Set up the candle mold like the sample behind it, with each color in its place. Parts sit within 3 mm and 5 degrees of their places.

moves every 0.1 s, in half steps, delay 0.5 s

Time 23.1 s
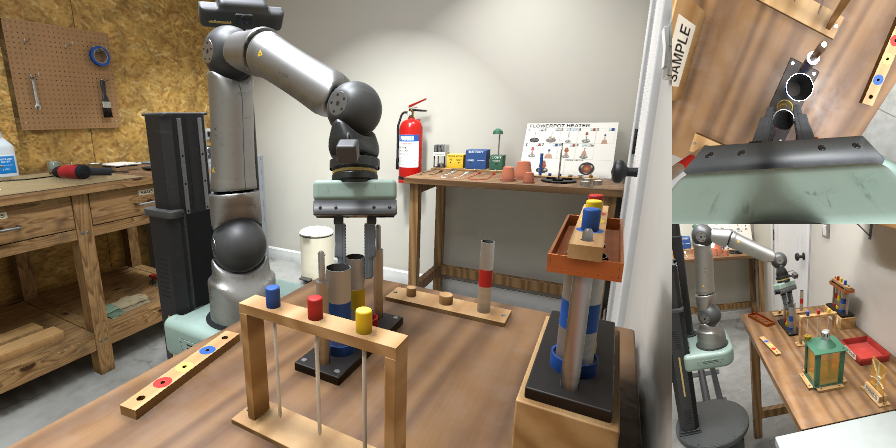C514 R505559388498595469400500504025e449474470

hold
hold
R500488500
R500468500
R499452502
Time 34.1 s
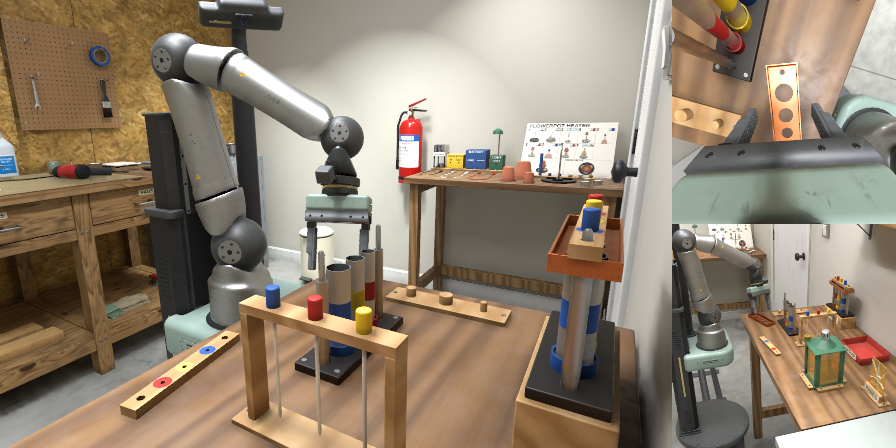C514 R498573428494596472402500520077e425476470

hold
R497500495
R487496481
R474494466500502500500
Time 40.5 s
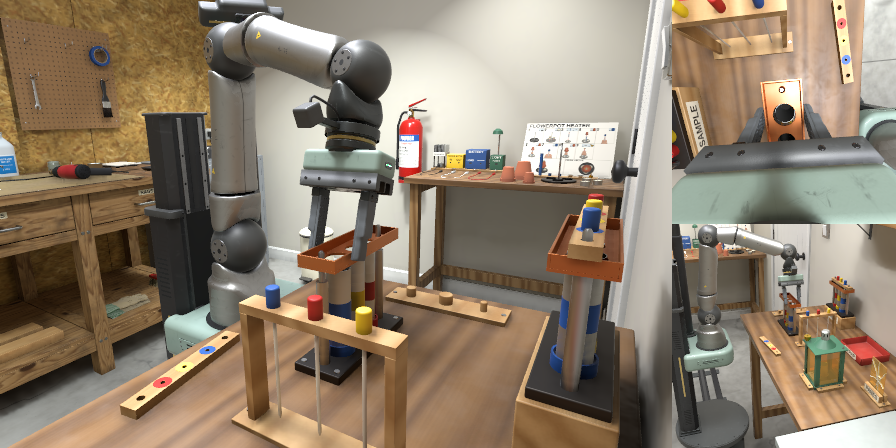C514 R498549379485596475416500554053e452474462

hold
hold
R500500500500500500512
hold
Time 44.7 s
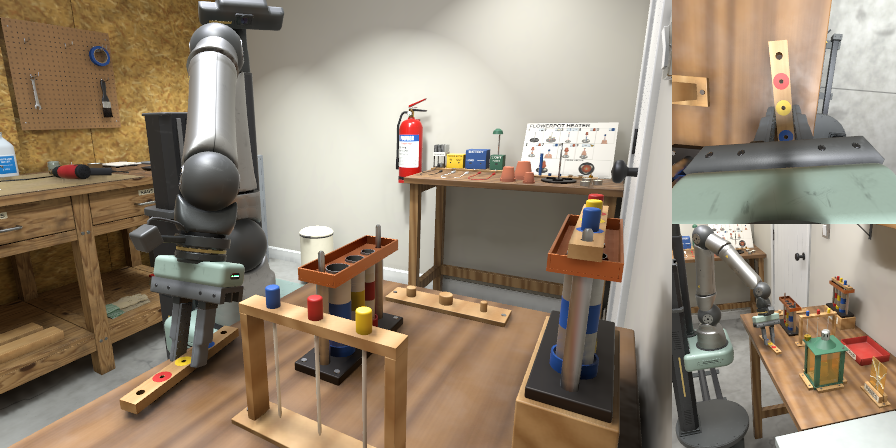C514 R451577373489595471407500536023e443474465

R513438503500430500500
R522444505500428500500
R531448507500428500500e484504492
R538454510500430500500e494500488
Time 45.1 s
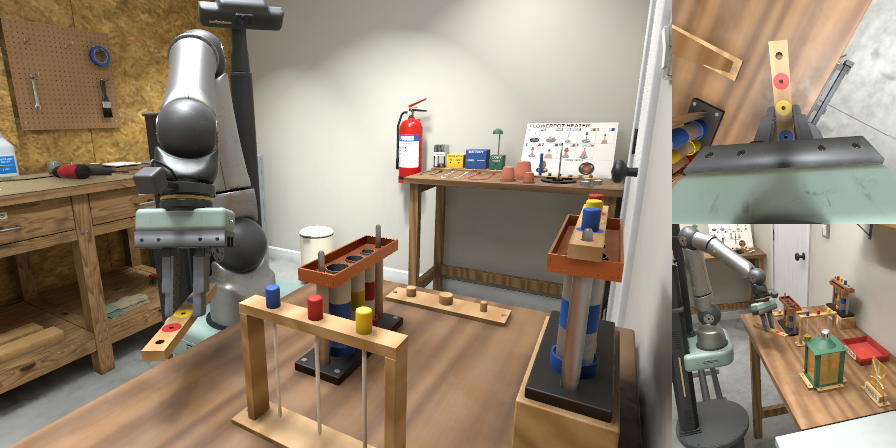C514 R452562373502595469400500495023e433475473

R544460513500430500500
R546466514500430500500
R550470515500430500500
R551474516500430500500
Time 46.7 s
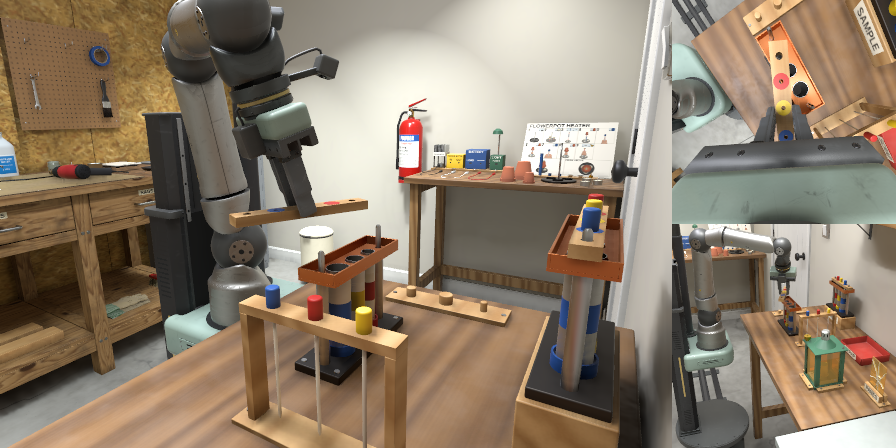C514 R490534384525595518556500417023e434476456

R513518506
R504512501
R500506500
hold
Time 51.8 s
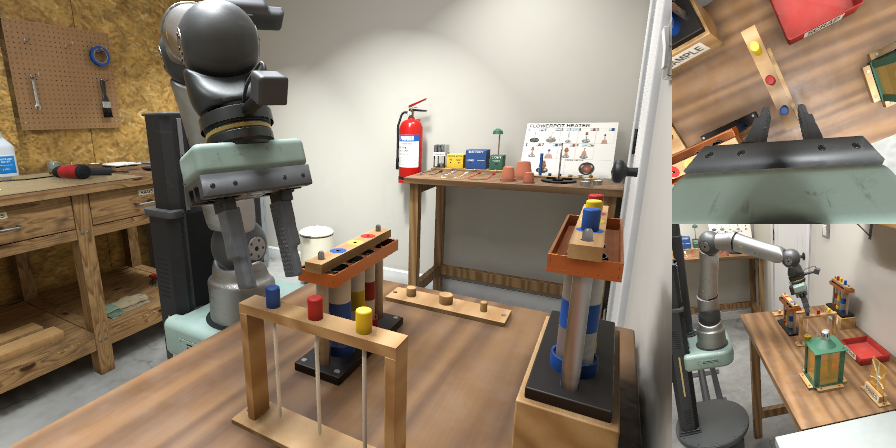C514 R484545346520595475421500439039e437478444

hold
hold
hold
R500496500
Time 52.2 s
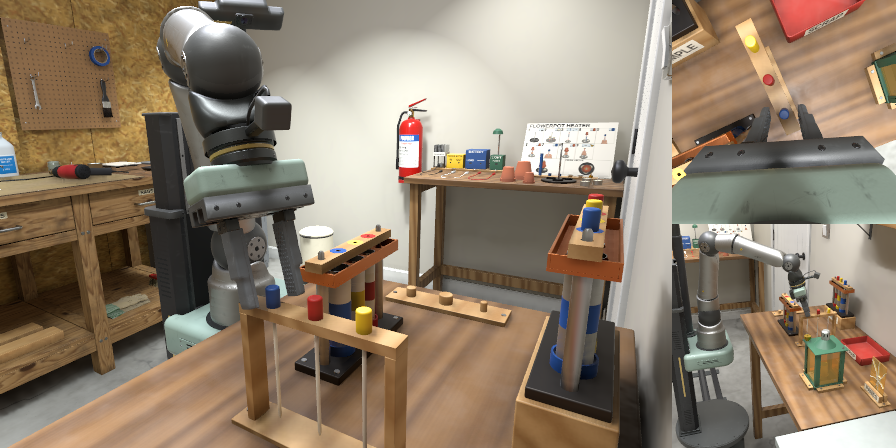C514 R484548346520594474421500439039e437478444

R500480500
R500458500
R500432500e510496510
R500412500e511498509
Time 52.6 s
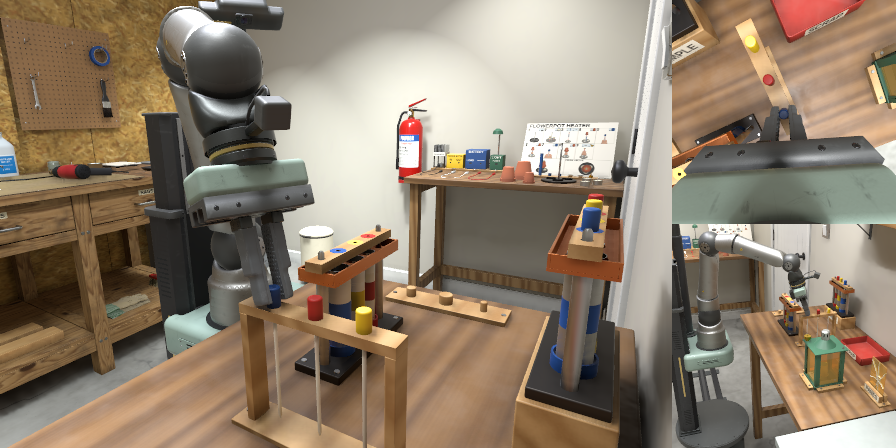C514 R484548346520594474421500439012e437478444

R500402500e506500502
R500402500e502502494
R500408500e500502487
R500418503
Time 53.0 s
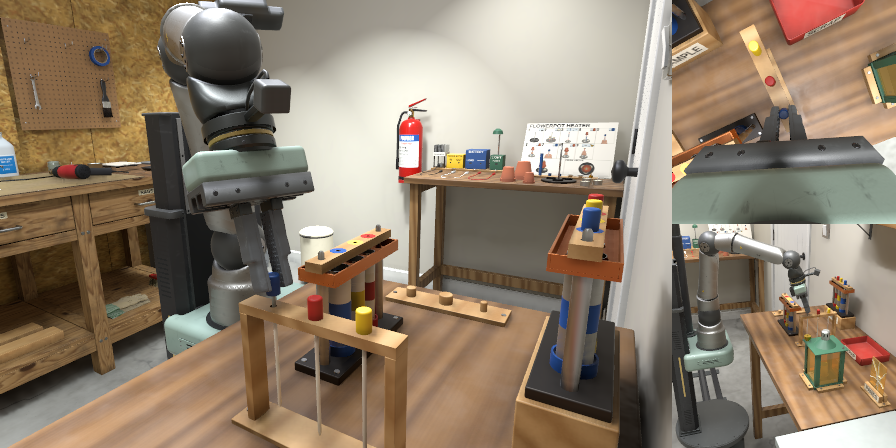C514 R484543346520594474421500439012e437478445

R507436516
R516456534
R527472558
R537486579
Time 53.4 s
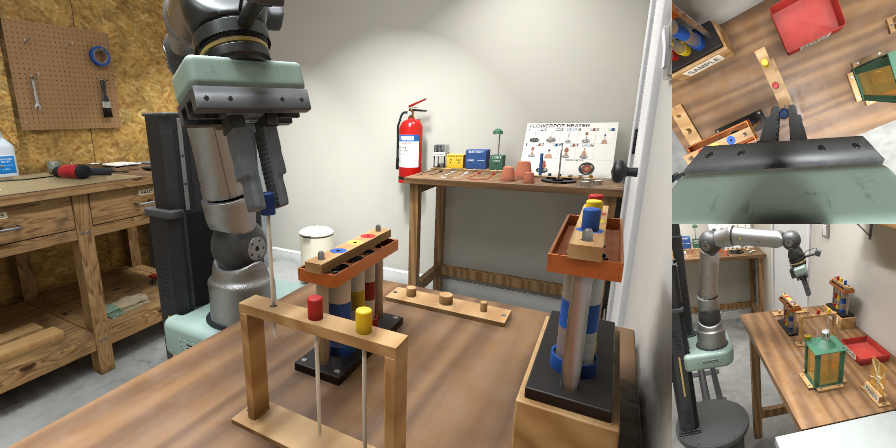C514 R484523346520594474421500439012e439477445

R541498590
R539506588e578496604
R537512581e569504592
R532516572e555508578
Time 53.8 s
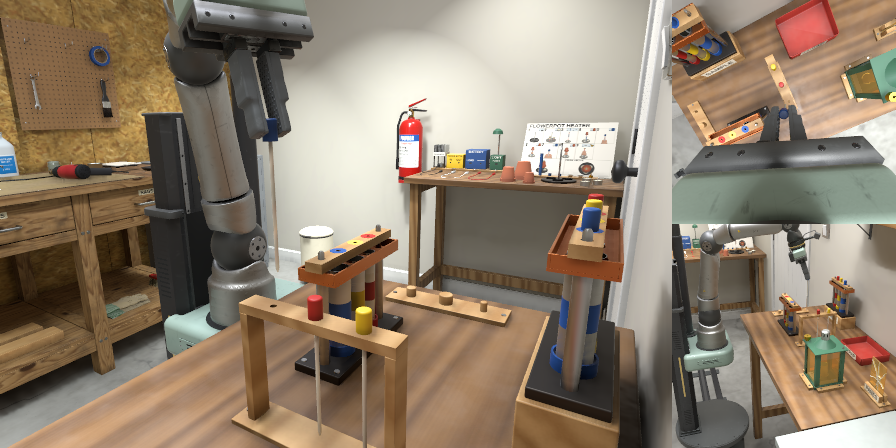C514 R486507352520594474421500439012e442476450

R522518552
R513518529
R506514512
R502510504
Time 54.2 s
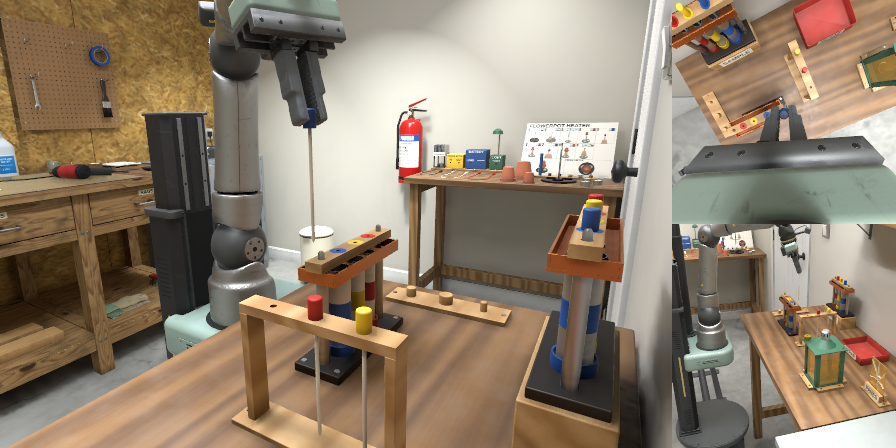C514 R495507371520594473421500439012e458475472

hold
hold
hold
R498504499
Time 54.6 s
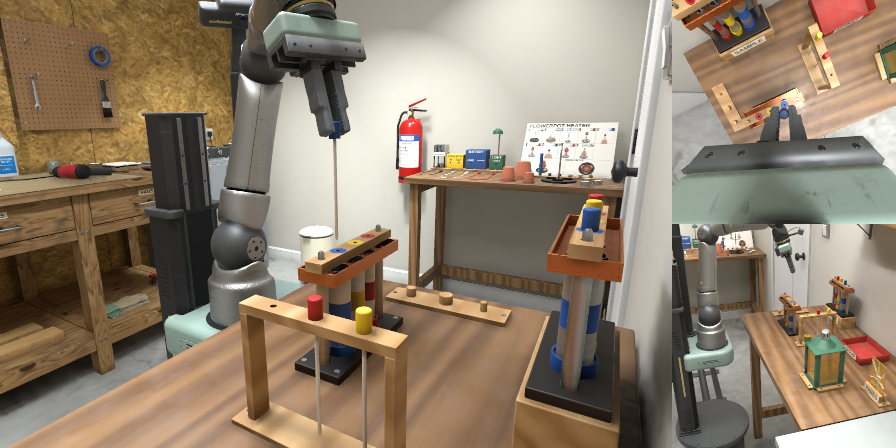C514 R499511380520594474421500439012e464476481

R498510499
R500516500
R500522500
R500536500
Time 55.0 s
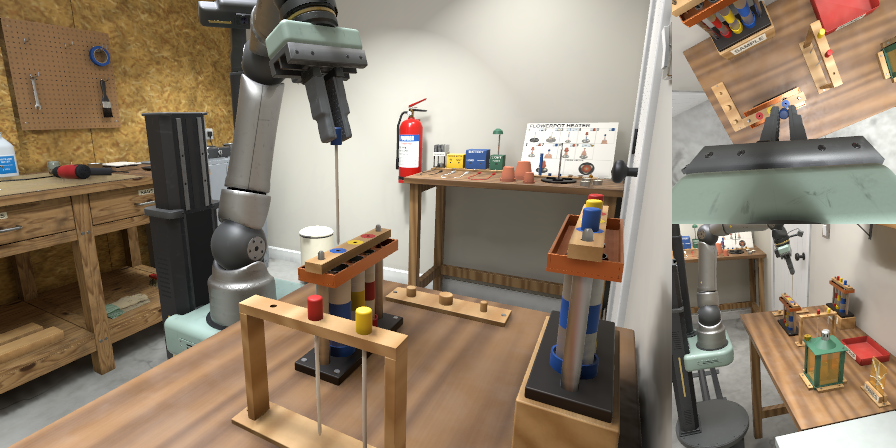C514 R500512381520594474421500439012e464476481

R499554502
R500574500
R500590500e499502507
R500592500e496500502
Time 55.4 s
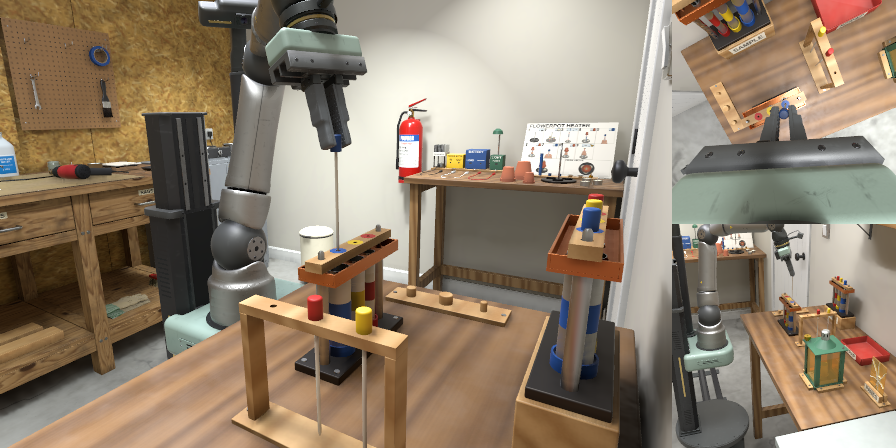C514 R500514380520594474421500439012e464476481

R499582502e497498497
R500556500e497498497
R500532500
R500514500
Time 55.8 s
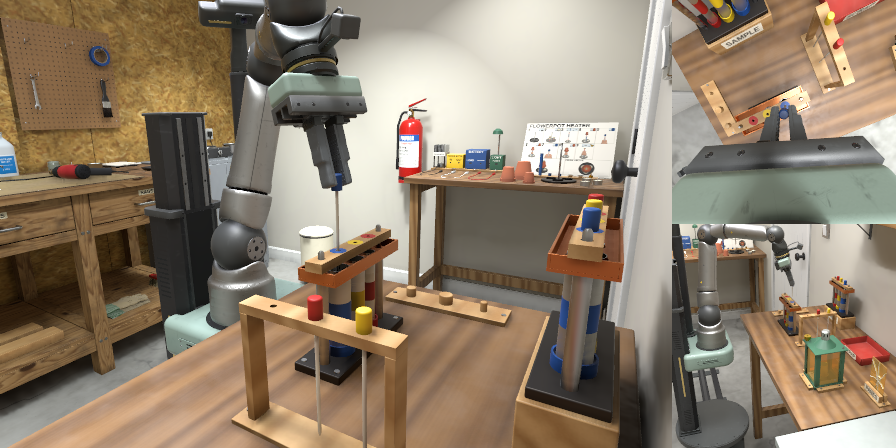C514 R500528380520594474421500439012e466477483

hold
hold
hold
R500500500500502500514
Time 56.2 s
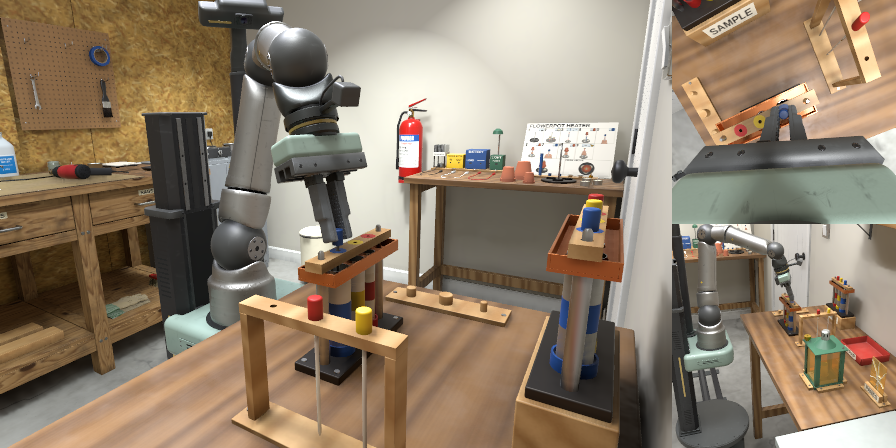C514 R500544380520594474421500439012e465477483

hold
hold
hold
R500488500
R500466500
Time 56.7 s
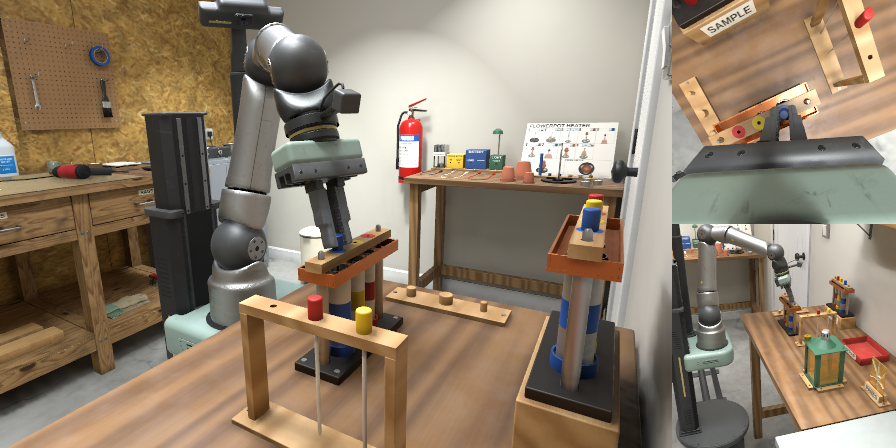C514 R499545380520594474421500439012e465477483

R499456494
R498462483498504499500
R496474458500512500500
R491488423500524500500e454486417
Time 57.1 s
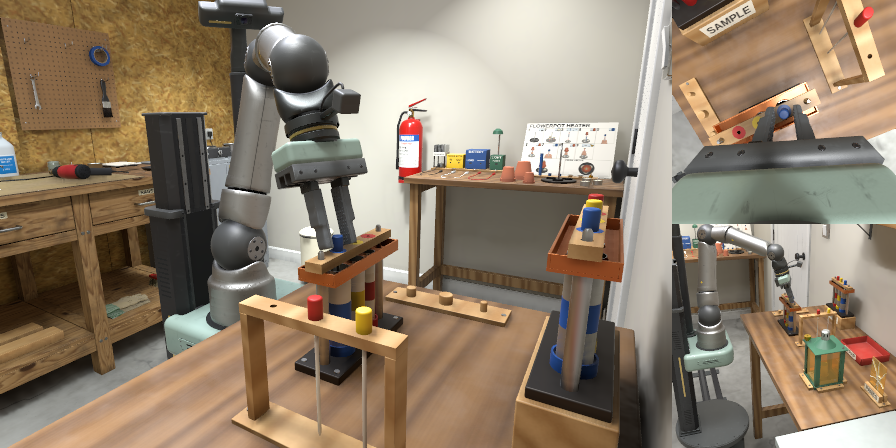C514 R499544380520594474420500439026e465477483

R486500403500530500512e420484386
R486504409498532499500e393494375
R488504413497532497500e393510372
R489512409498530499500e424526374
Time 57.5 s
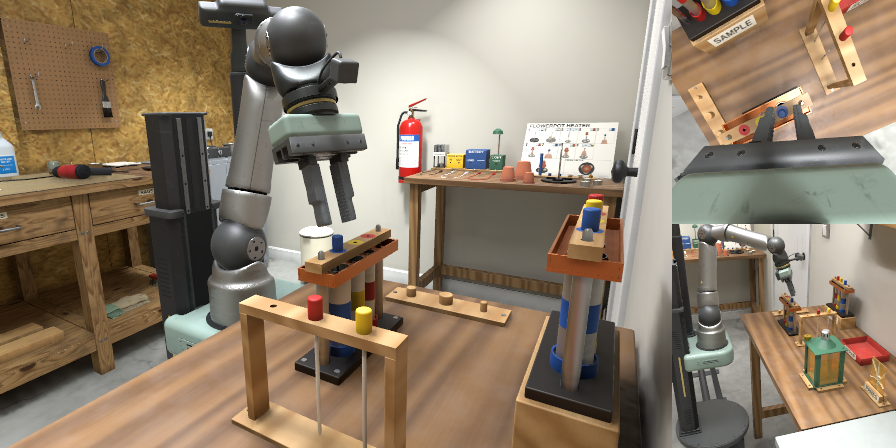C514 R499536376519594473418500443026e464476479

R492522408498528499500
R493524432497520500500
R493518461499510502500
R498508483
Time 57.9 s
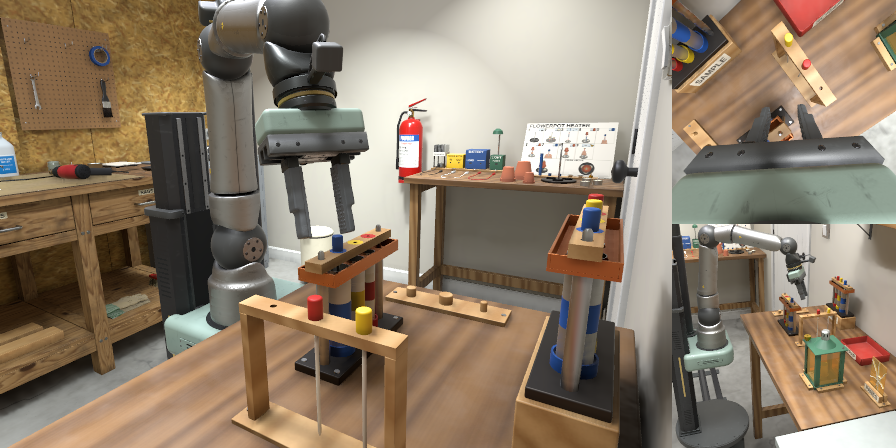C514 R496536358513594469408500461038e449474460

hold
hold
hold
R498502499
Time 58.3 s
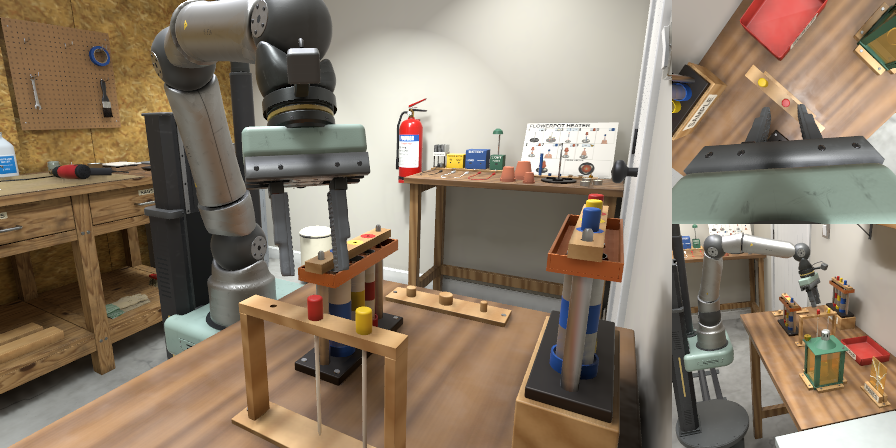C514 R494540342508594467403500477038e438480436

R501516496
R501530493
R501534496
R501528498
R500514500
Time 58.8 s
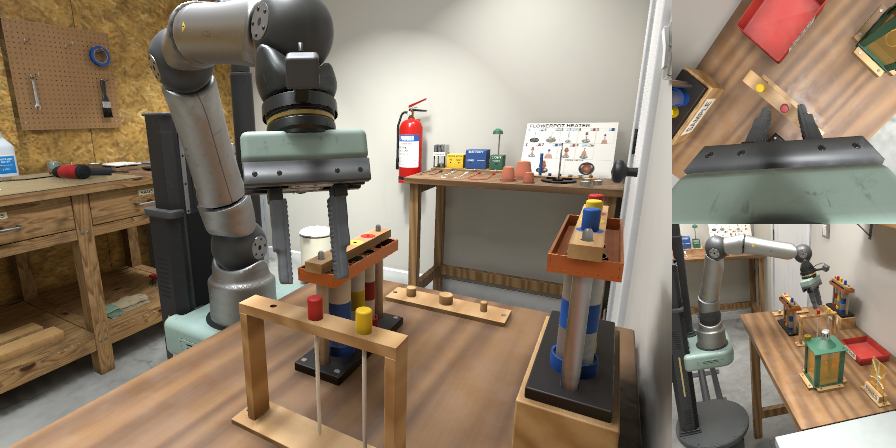C514 R494541340507594467402500478038e438481434

hold
R500500500
R500500500500500500462
R500500500
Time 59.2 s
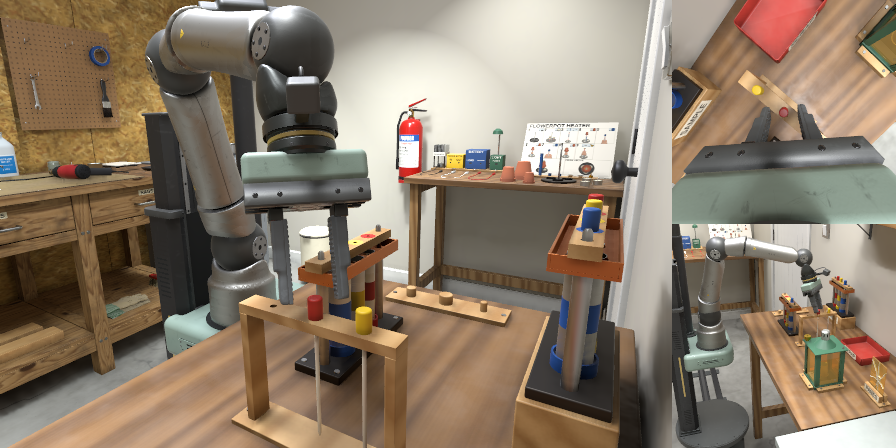C514 R494546339507594467402500478038e437482432

hold
hold
R500496500
R500478500
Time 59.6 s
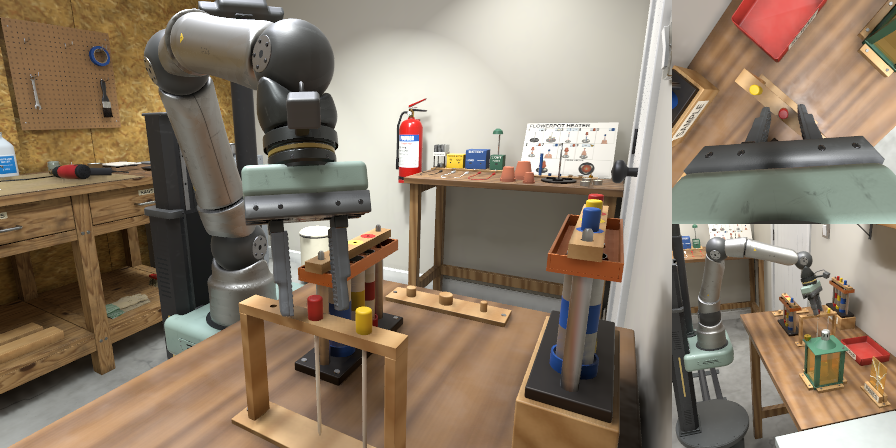C514 R494548339507594467402500478038e437482432

R500454500
R500426500
R500404500e511496509
R500396500e515498504
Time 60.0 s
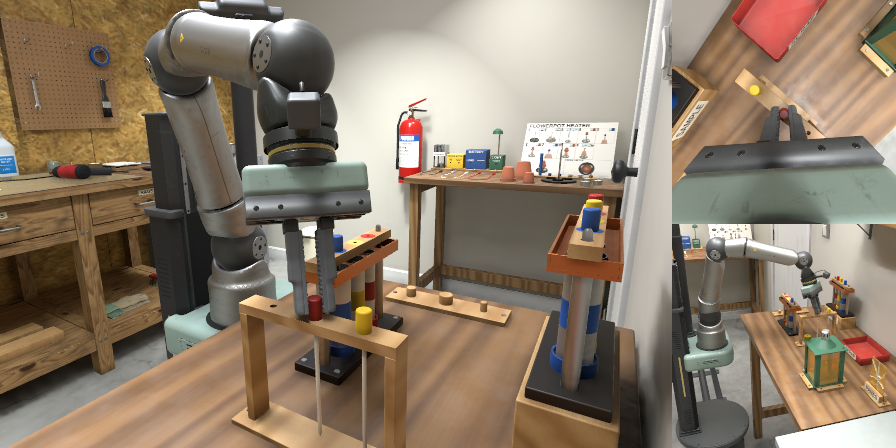C514 R494548339507594467402500478012e437482432

R500398500
R498414499
R500432503
R505456519
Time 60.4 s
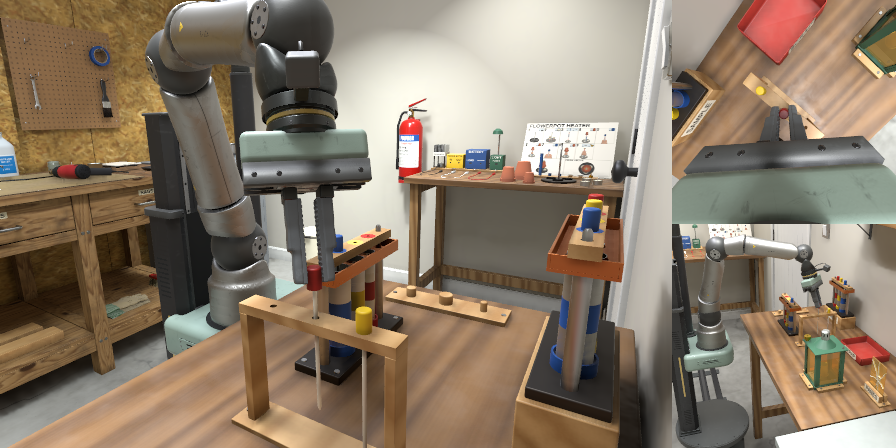C514 R494538339507594467402500478012e437482432

R511474540
R518484566
R524488584
R524492594e534470607
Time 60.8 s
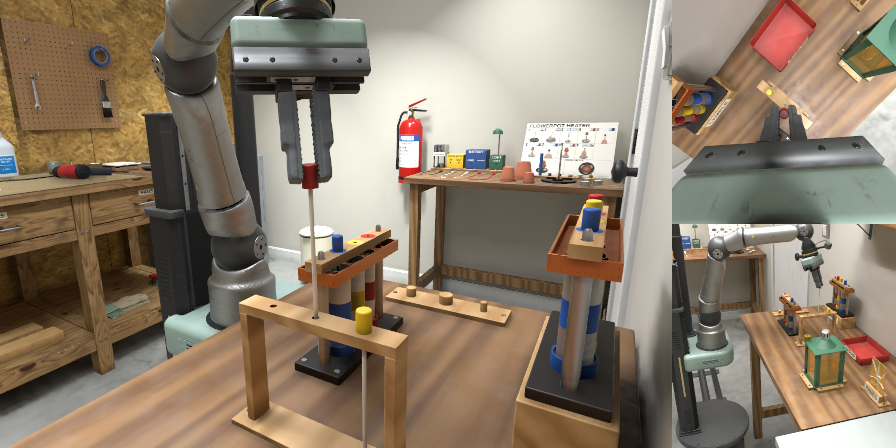C514 R494516339507594467402500478012e440482431

R524496594
R526498595
R525502593e583500626
R527504594e573512616
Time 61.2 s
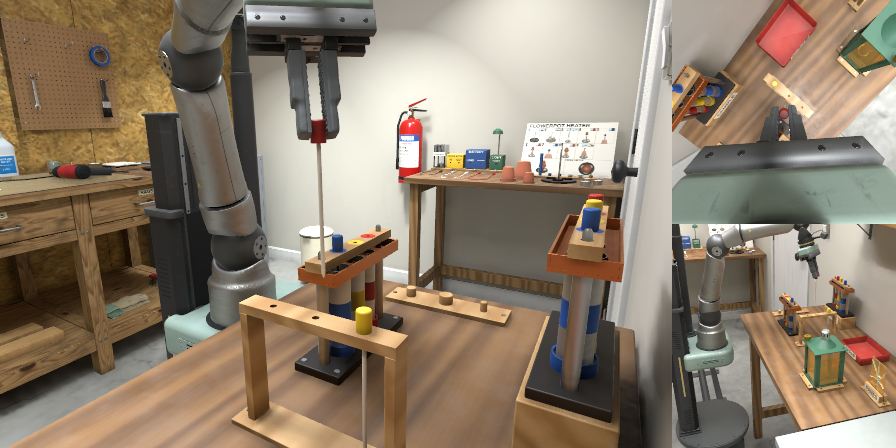C514 R497509350507594466402500478012e442478443

R525504593e553518603
R523506586e535520587
R518508576e523518573
R514510555e512514551
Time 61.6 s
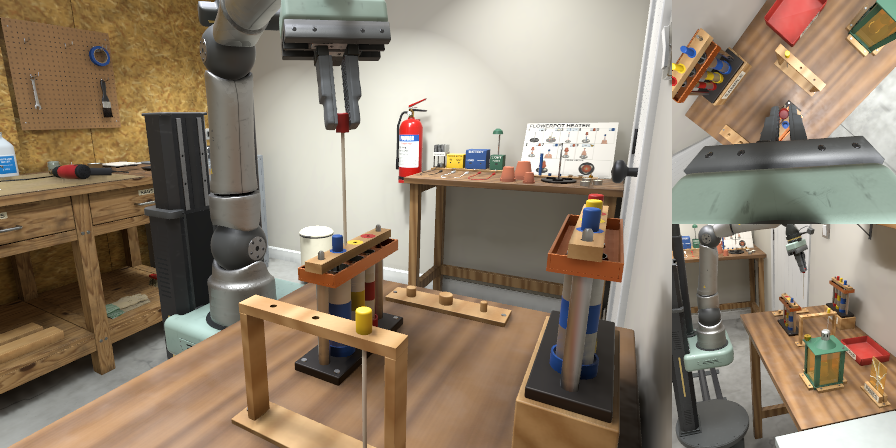C514 R502508369507594466402500478012e453474464

R509510533
R504510514
R502510504
hold
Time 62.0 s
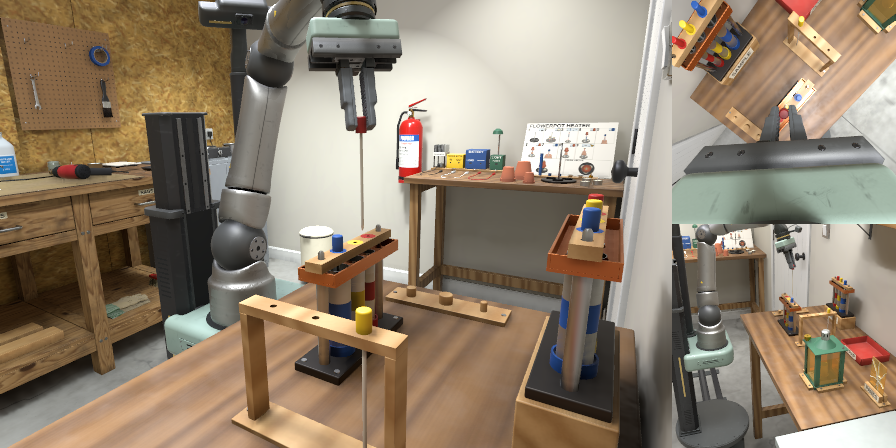C514 R508509391507594466402500478012e467479491

hold
hold
R498504499
R498510499
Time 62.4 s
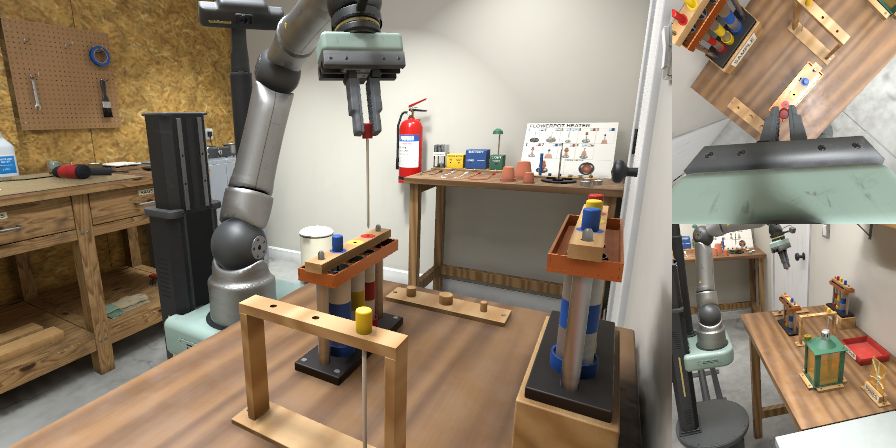C514 R510511397507594467402500478012e468480495

R500516500
R500522500
R500538500
R500554500
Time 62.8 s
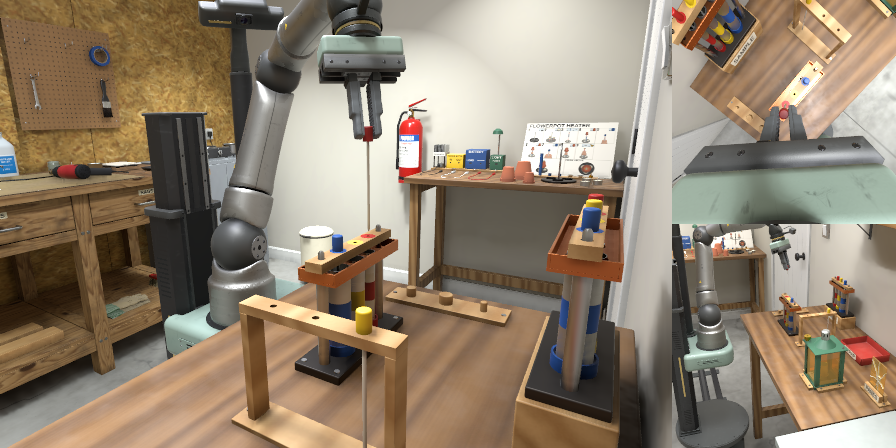C514 R510512397507594467402500478012e468480496

R502574501e501506514
R502590501e500504510
R500592500e501502508
R498580499e503502503
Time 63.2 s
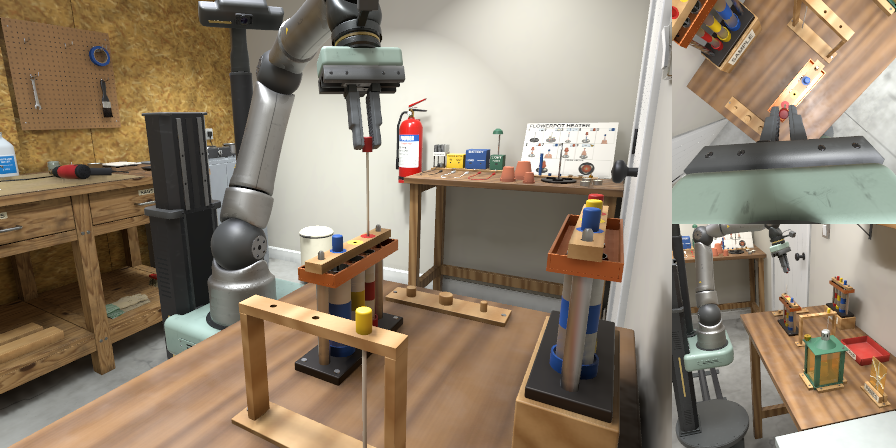C514 R510518397507594467402500478012e469481497

R500556500e503502500
R500532500
R500514500
R500504500
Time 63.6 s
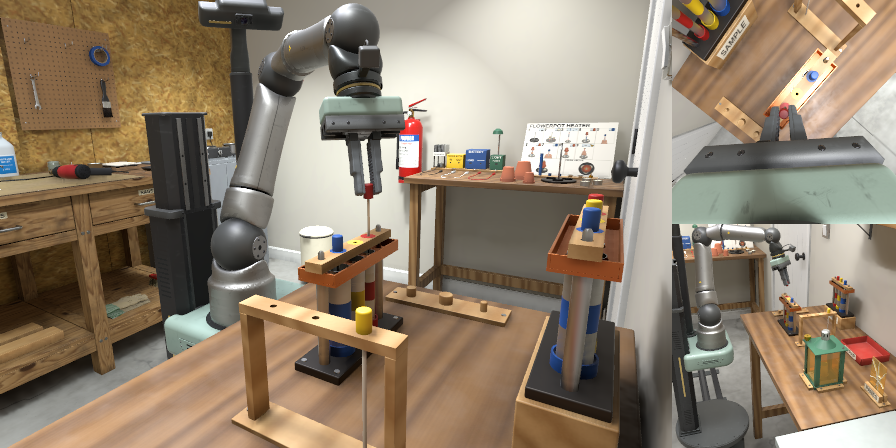C514 R510536397507594467402500478012e469482499

hold
hold
R500500500500500500513
hold
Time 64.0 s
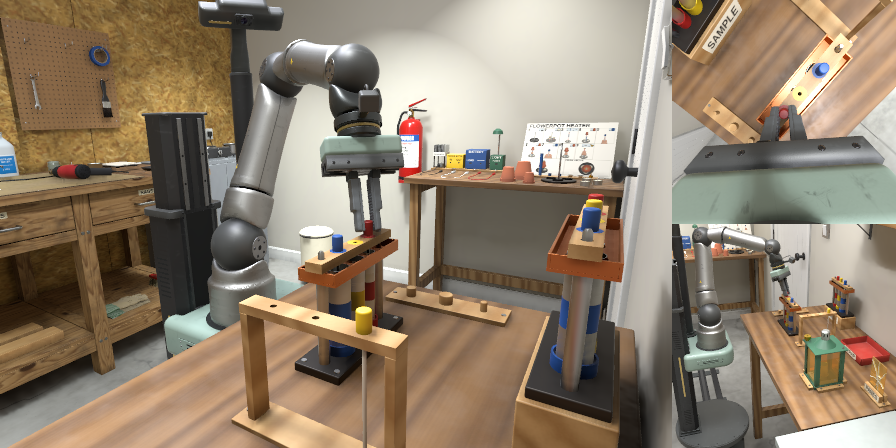C514 R510545397507594467402500478012e470482499

hold
hold
R500488500
R500468500
R499458494
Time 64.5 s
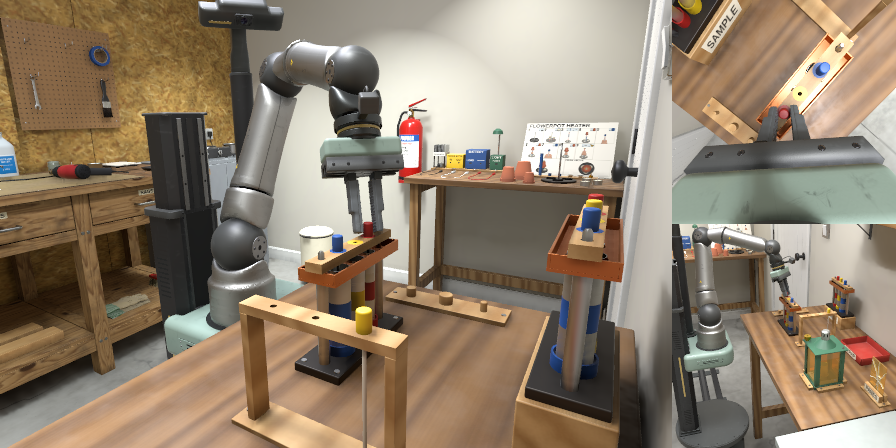C514 R510545397507594467402500478025e470482499

R499462486500502500500
R496474461500504500500e496486461
R494484428500504500500e489476424
R493494407500506500512e483472401
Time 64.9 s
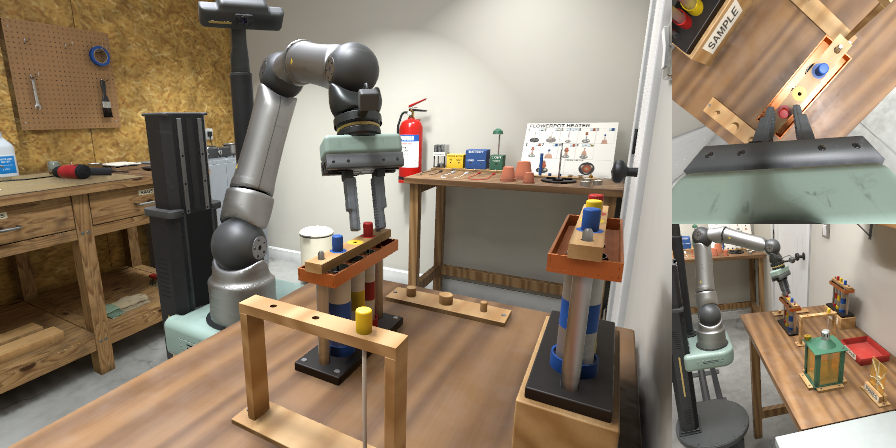C514 R510542397507594467402500478025e470482500

R494500405500508500500e473476393
R494504412500508500500e461482393
R495504434498506499500e456490415
R496498458498504499500e478496451
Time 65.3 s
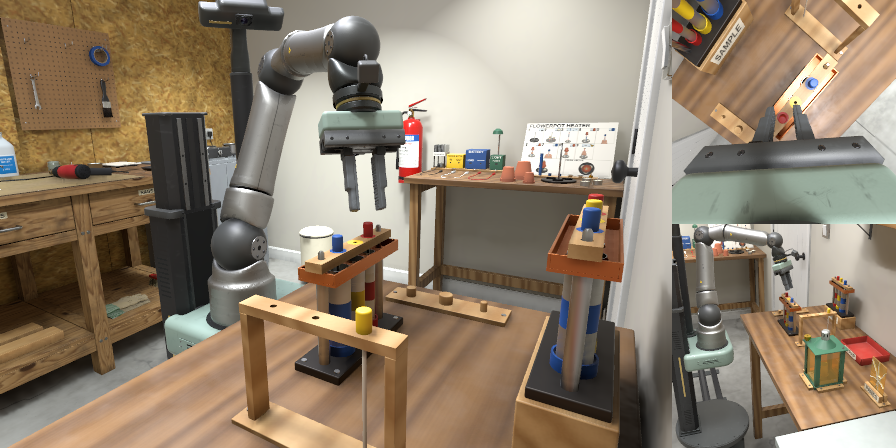C514 R509535388506594467402500480025e469479490

R500498469498504499500e513502477
R499502466
R498504465500502500500
R498504465500504500500e560516492
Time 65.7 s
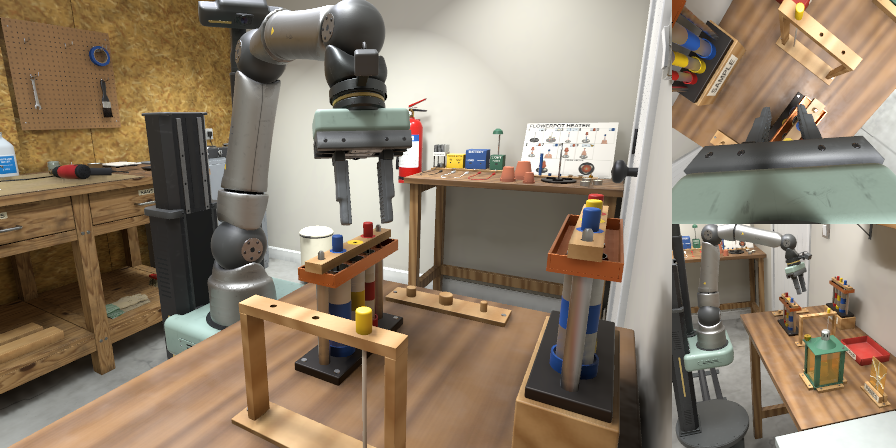C514 R507536370505594467401500486037e461475468

R497504446500506500500e570522477
R495506424500506500500e576528454
R492512408500506500500e570534436
R490516407498508499500e558540426
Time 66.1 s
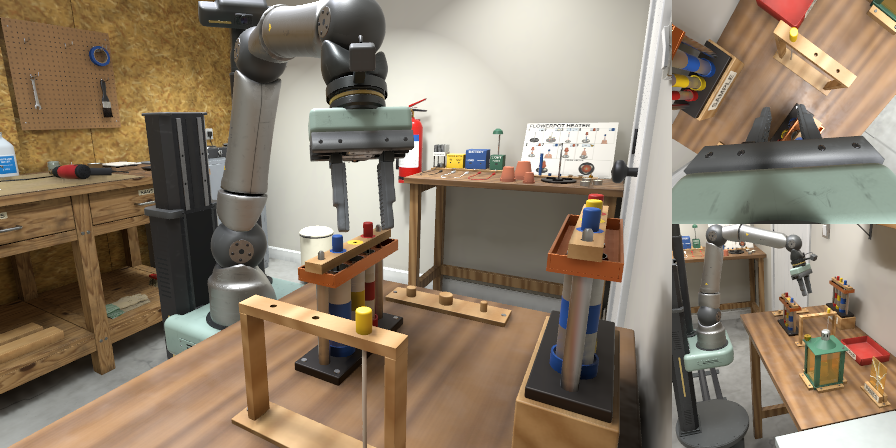C514 R507536363504594466401500488037e464476465

R493516417e541536430
R495516442
R497512469500502500500
R497504487
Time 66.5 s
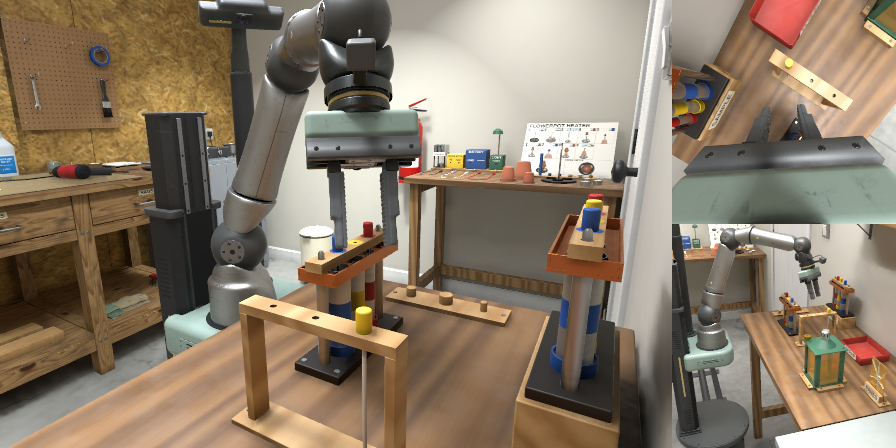C514 R506537347502594466400500492037e483483455

R500500497
hold
hold
R500516497
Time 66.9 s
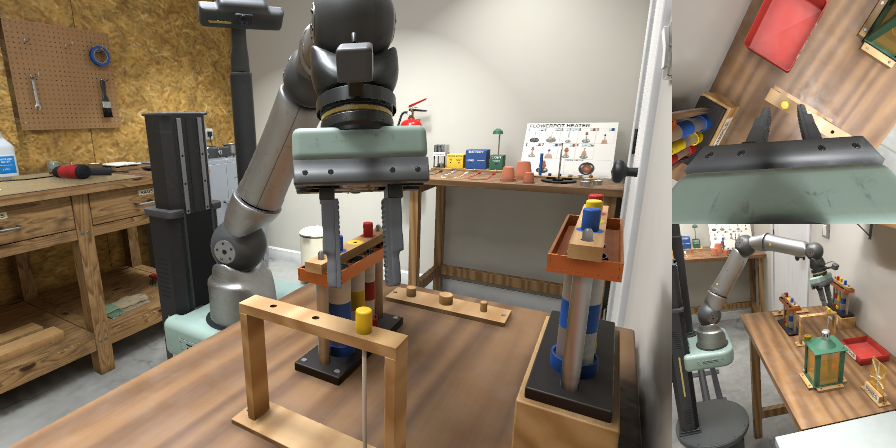C514 R505540335502594466400500495037e489488445

R501530493
R501534496
R498526499
R500514500
